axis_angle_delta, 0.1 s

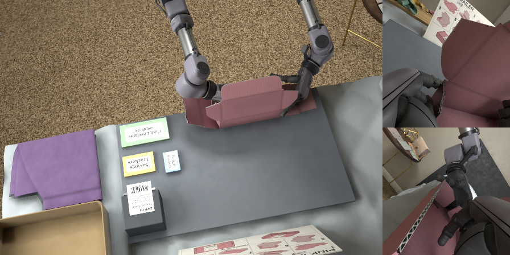R 455 -40 736, 30 30 -90, -1 95 31, 7, tips 16 31 124, 22 64 125, 5 43 74, -11 40 66, -27 38 59. L 460 86 752, -7 -93 -37, -99 3 13, 96, tips 13 34 111, 28 -123 116, 5 -43 74, -11 -40 66, -27 -37 58. Base. Camera 1310 -291 2216, -49 4 -87, 24 97 -9

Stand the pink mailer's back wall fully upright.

right position: -0.9 -0.5 -0.9; rotation: 0.07 0.98 0.16 1.0; gripper: 4.8; thumb: 0.7 -4.0 0.0; index: 0.0 0.6 0.0; middle: 0.0 0.0 0.0; ring: 0.0 0.0 0.0; little: 0.0 0.0 -0.1
left position: -0.7 -0.6 -0.5; rotation: -0.80 0.46 -0.40 1.8; thumb: 0.1 -0.2 0.1; index: -0.1 0.1 0.1; middle: 0.0 0.0 0.0; ring: 0.0 0.0 0.1; little: 0.0 -0.1 0.2
base: 0.0 0.0 0.0
